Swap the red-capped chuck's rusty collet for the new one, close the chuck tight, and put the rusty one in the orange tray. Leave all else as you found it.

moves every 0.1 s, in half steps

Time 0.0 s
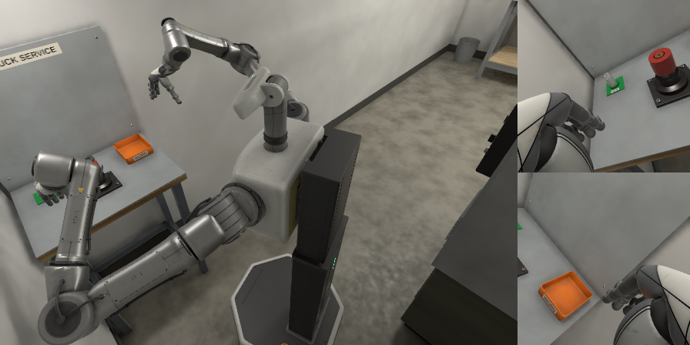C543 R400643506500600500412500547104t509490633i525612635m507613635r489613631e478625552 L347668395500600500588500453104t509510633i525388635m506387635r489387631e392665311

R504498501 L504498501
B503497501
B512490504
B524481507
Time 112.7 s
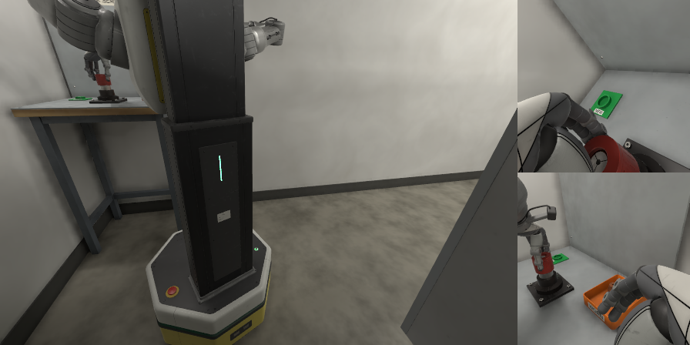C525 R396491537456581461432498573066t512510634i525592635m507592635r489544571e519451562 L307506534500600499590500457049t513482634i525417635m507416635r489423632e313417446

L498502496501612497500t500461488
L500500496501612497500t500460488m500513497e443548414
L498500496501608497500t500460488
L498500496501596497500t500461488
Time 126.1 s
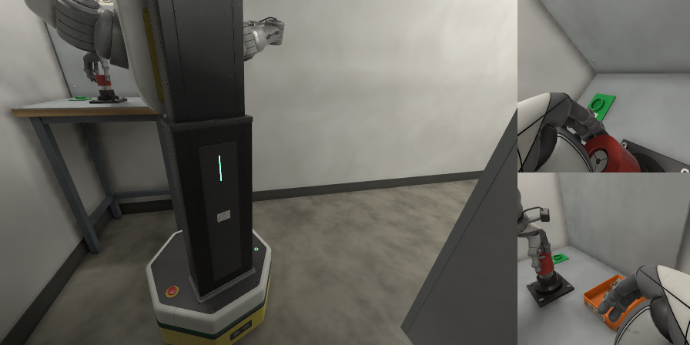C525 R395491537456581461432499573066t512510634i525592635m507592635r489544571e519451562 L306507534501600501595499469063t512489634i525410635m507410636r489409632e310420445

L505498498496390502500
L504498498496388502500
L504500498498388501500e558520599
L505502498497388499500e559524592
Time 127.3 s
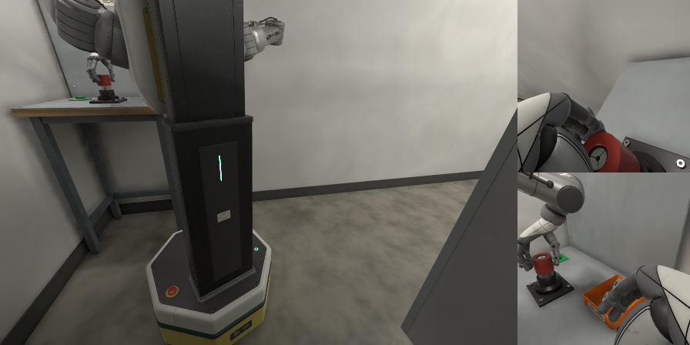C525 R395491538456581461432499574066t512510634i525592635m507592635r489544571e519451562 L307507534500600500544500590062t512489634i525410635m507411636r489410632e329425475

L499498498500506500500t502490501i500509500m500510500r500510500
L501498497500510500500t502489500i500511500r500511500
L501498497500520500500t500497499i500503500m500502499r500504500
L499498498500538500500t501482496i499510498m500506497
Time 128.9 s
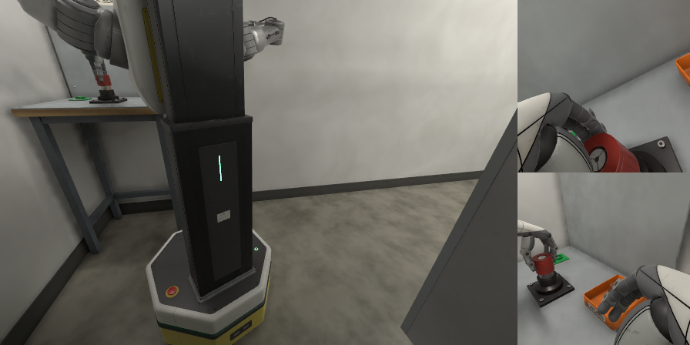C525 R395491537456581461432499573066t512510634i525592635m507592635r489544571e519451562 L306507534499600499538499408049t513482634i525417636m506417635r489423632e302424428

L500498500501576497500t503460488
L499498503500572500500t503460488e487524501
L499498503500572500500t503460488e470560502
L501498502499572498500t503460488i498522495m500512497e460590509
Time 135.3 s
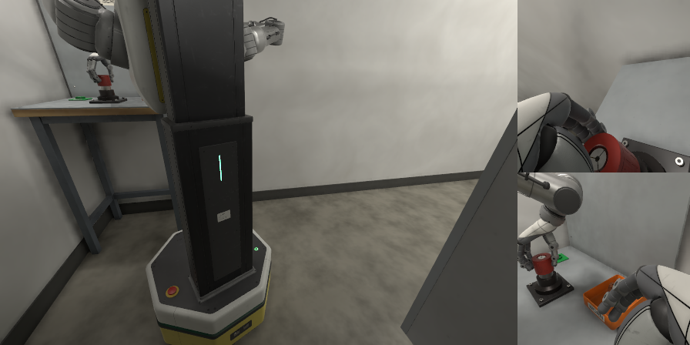C525 R395491537456581461432499573066t512510634i525592635m507592635r489544571e519451562 L307507534500600500550500587051t513483634i525416636m506417636r489418632e328424474

L501498497500550500500t501483497i499508498m500503498
L501500497500578500500t503468492i498516497m500507497
L498498496502600499500t504461488i498522495m500511496e469470442
L498498496502608499500t503463489m500512497
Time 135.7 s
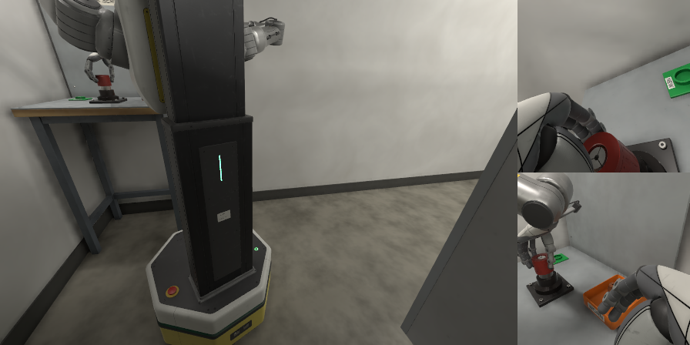C525 R396491538456581461432499573066t512510634i525592635m507592635r489544571e519451562 L307507534500600499587500549049t514480634i525415635m506416635r489420632e324419466

L497498497502610499500t503462488i498526494m500515496r500504499
L497498497502612499500t503462488e442500410
L497498499502612499500t503462488
L497498499502610499500t503461488r500501500e439522405
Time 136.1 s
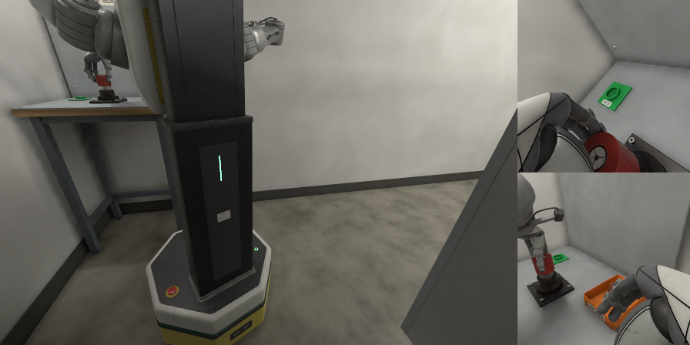C525 R395491537456581461432499573066t512510634i525592635m507592635r489544571e519451562 L307507534500600499596500471048t513481634i525416635m506417635r489423631e313418447

L498498501501610497500t503461488
L500498500501612497500t503461487i498525494
L500498500503610497500t503461487e456542428
L500498500504594498500t503461488m501514497
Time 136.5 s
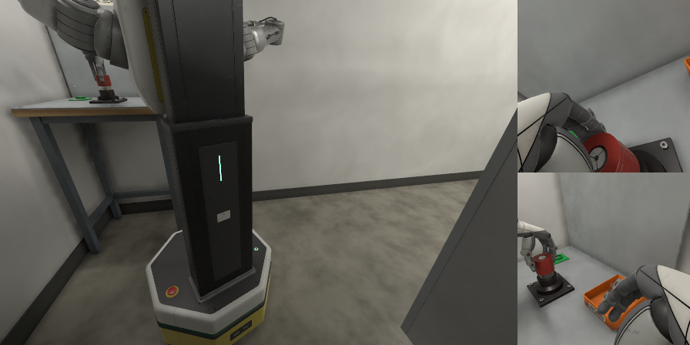C525 R395491537456581461432499573066t512510634i525592635m507592635r489544571e519451562 L306507534500600499544499410048t513481634i525416635m505417635r489423631e303424429

L502498499502580499500t503461488
L501498502500572500500t503461488m501513497e493512499
L501498502500572500500t503461487e477546502
L503498501499572498500t503460487i498524495e463578506
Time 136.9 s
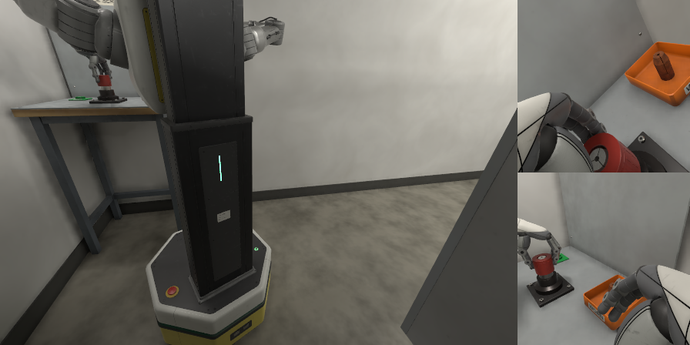C525 R395491537456581461432498574066t512510634i525592635m507592635r489544571e519451562 L306507534499600500489499401048t513481634i525417635m506417635r489423631e299429425

L503498501499576498500t503460487e463594515
L503498501499588498500t503460487e471598537
L504498500499602498500t503460487
L504498500497610499500t503460487
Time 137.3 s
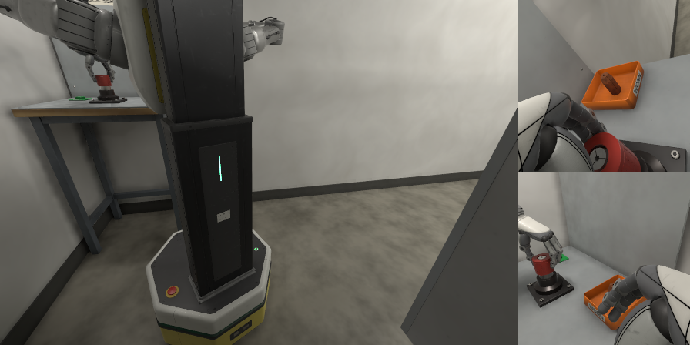C525 R395491537456581461432498574066t512510634i525592635m507592635r489544571e519451562 L306507534499600500433500426048t513481634i525416636m507417635r489423631e293447431

L504498500497614499500t502461487e521550614
L506498499497614499500t502461488
L505500498498612501500t502461488e547526628
L505500498496612502500t502462488e563510623
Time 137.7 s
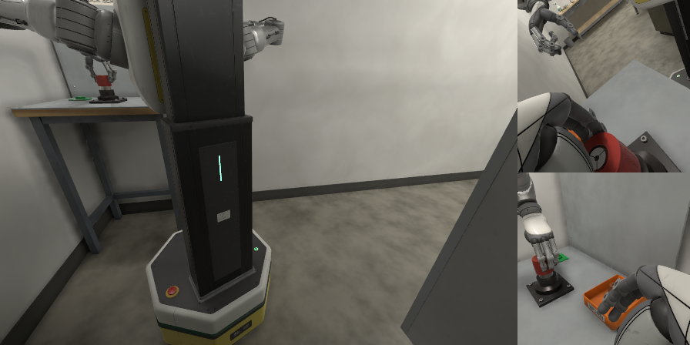C525 R395491537456581461432499574066t512510634i525592635m507592635r489544571e519451562 L306507534500600502400500499048t513481634i525416636m507417636r489423631e299455453

L505498498497612503500t502462488
L505500498497606503500t502462488e569490598
L505500496495596504500t502462488e578450583
L505498496495574504500t502462488e571440564
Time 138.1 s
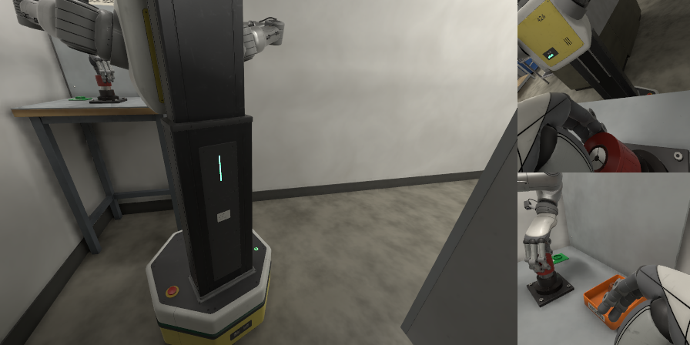C525 R395491537456581461432499573066t512510634i525592635m507592635r489544571e519451562 L307507534501600502427500568048t513481634i525416636m507417635r489423631e311451471

L503498497497538503500t502462488i498523495
L502498495497512503500t502462488
Lt502462488
Lt502462488
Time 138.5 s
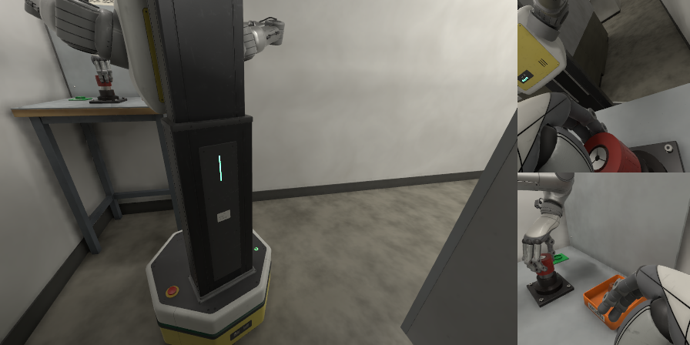C525 R395491537456581461432499573066t512510634i525592635m507592635r489544571e519451562 L307507534501600500440500580048t513481634i526416636m507417635r489423631e316447475

Lt501478496i498513498m500507499
L502498495500498500500t500498500i500501500m500501500
L500498496500494500500t500501500i500499500m500499500r500499500
L501500497500490500500
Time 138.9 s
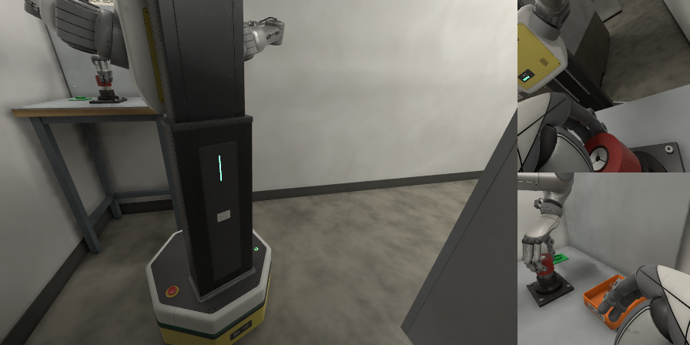C525 R395491537456581461432499573066t512510634i525592635m507592635r489544571e519450562 L307507534500600500438500579051t513483634i526415636m507416636r489423631e316447475

L501500497500480500500t500500499i500499500m500499500r500498500
L500498496501462502500i500499500m500499500r500498500e493498494
L498498496501438502500t500503500i500495500m500496500r500495500
L498498496500412500500t499507500i499492500m500493500r500489500e470488454
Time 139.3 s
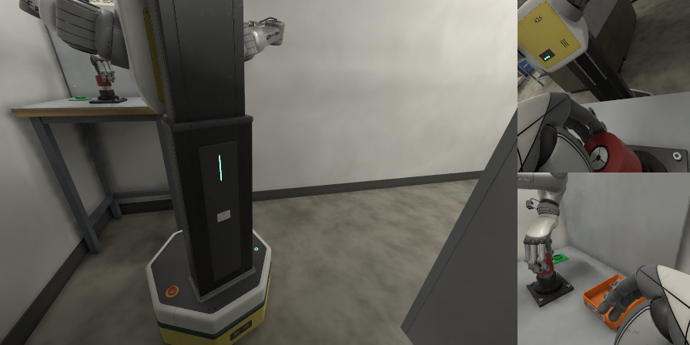C525 R395491538456581461432499573066t512510634i525592635m507592635r489544571e519451562 L307507535499600500419499559055t513485634i526413636m507414636r489420631e313446471

L498498495502394499500t499507500m500493500r500489500e444496425
L498496495502388499500t499504500i499497500m500496500e429510398
L498496495501388497500t500499500i499501499m500500499
L498496496504388498500i500503500m500502500
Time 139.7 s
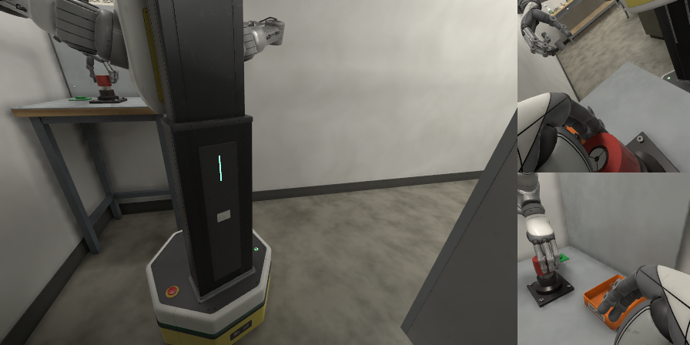C525 R395491537456581461432499573066t512510634i525592635m507592635r489544571e519451562 L306508534499600499401498484067t512491634i525407636m507408636r489410631e301444452

L501496497504388498500
L502494495504388500500
L502496495504394500500i500501500e510428430
L503496497504404500500
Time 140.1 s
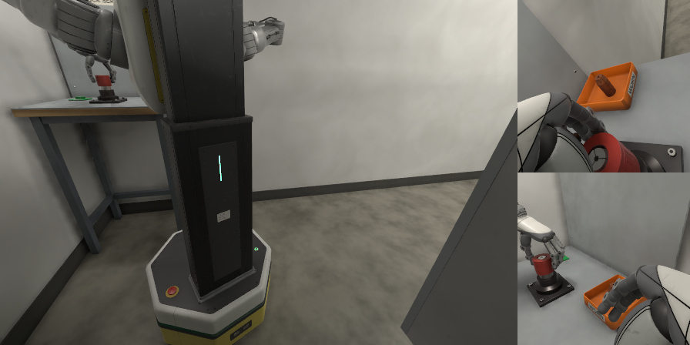C525 R395491537456581461432499573066t512510634i525592635m507592635r489544571e519451562 L306508534499600498443498418063t512489634i525410636m507410636r489410631e299432433

L504498498503414501500e557396494
L504498498503432501500
L501494497503452501500e563420526
L498496496503464501500e556440532
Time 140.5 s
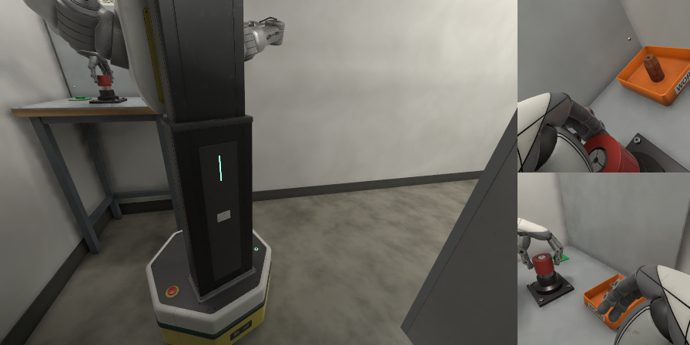C525 R395491537456581461432499573066t512510634i525592635m507592635r489544571e519451562 L306508534500600499487499401063t512489634i525410636m507410636r489410631e311413433

L498498496501468502500e541460523
L502498495501468502500e511490504
L505498496500466500500e483514488
L503500497500462500500e466534483
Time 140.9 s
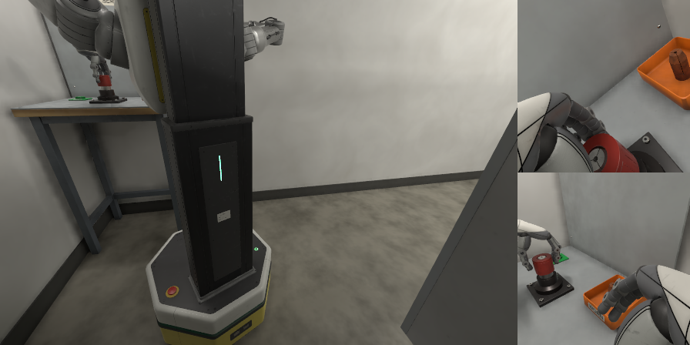C525 R395491537456581461432499573066t512510634i525592635m507592635r489544571e519451562 L307507534500600499515499401063t512489634i525410636m507410636r489410631e315409434

L501500497500436500500e451558483
L499500498503406501500e451568503
L499496498503390501500e475552536
L502496499501388502500
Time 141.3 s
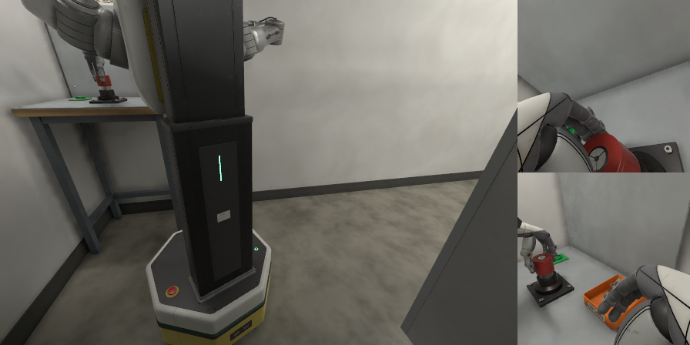C525 R395491537456581461432499574066t512510634i525592635m507592635r489544571e519451562 L306507534501600500569499427063t512489634i525410636m507410636r489410631e306420434

L506500499498390501500
L506498499498388501500e560482607
L504498498498388501500
L503498497496388502500e565500604
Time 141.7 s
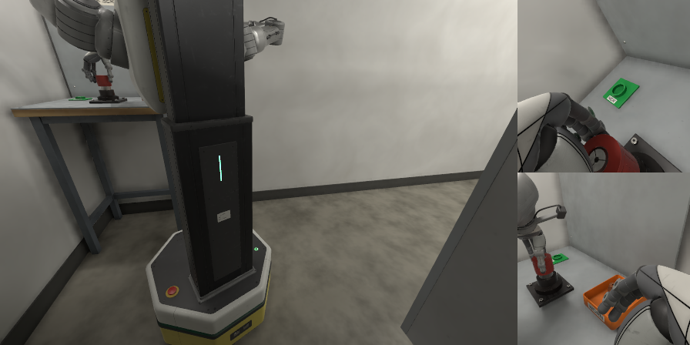C525 R395491538456581461432499573066t512510634i525592635m507592635r489544571e519450562 L306507534501600501600499500063t512489634i525410636m507410636r489410631e316418453

L503500497496388502500
L504498498498388501500
L505500498497390499500e554532585
L505500498497396499500
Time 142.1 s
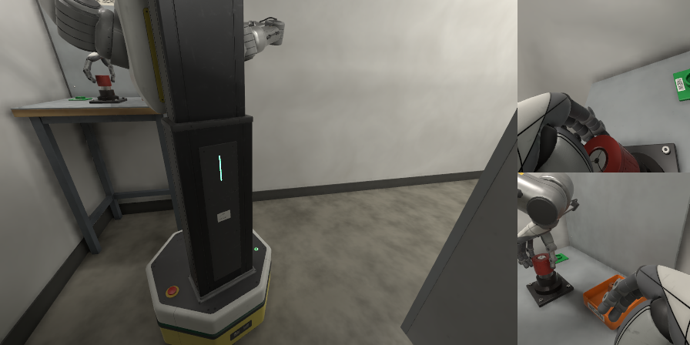C525 R395491538456581461432499574066t512510634i525592635m507592635r489544571e519451562 L306507534500600501568499573063t512489634i525410636m507410636r489410631e326421470

L506498499497434499500
hold
L501500497499496498500
L501498497
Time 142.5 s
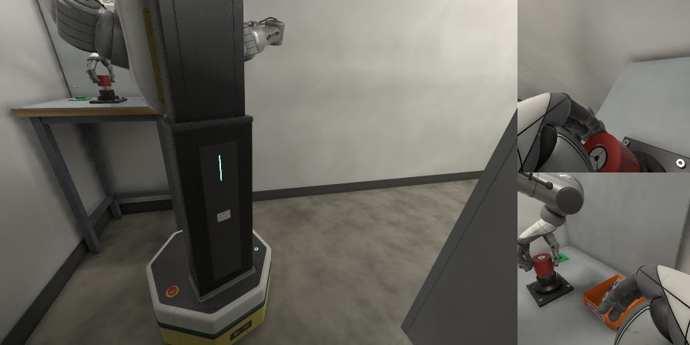C525 R395491538456581461432499573066t512510634i525592635m507592635r489544571e519451562 L307507534500600500544500590063t512489634i525410636m507410636r489410631e329425475

hold
Lt500498500i500502500m500502500r500502500
L501498497500502500500t501495501i500505500m500506500r500505500
L500498496500504500500t501491501i500508500m500509500r500509500
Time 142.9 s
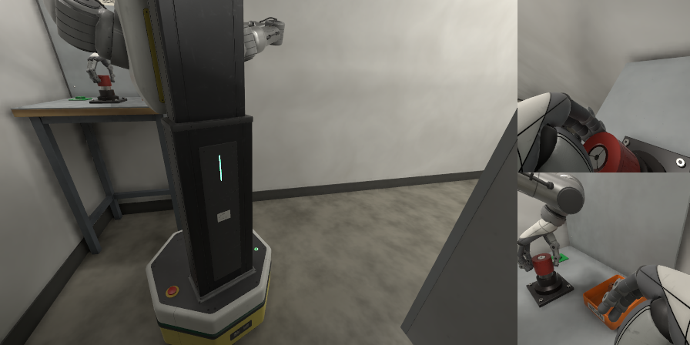C525 R395491538456581461432499573066t512510634i525592635m507592635r489544571e519451562 L307507534500600500544500590059t512487634i525412636m507412636r489411631e329425476

L498498496500510500500t502489500i500510500m500511500r500510500
L499498498500516500500t500498500i500501500m500501500r500506500
L500498500500532500500t501487498i499507499m500503499
L500500500502550499500t502472493i498515497m500508497e493480479
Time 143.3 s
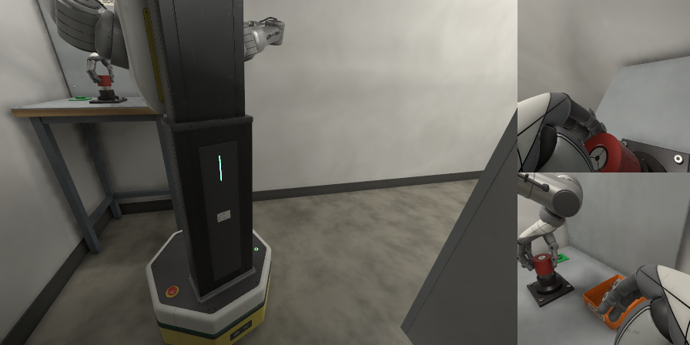C525 R395491537456581461432499573066t512510634i525592635m507592635r489544571e519451562 L307507534500600499556500583052t513483634i525415636m507415636r489420631e329423474

L498498496502574499500t503462488i498523495m500513496
L498498496502594499500t503464489
L497498497500604500500t503462488i498526494m500516496r500502500
L497498497502604499500t503462488r500503500e454484424
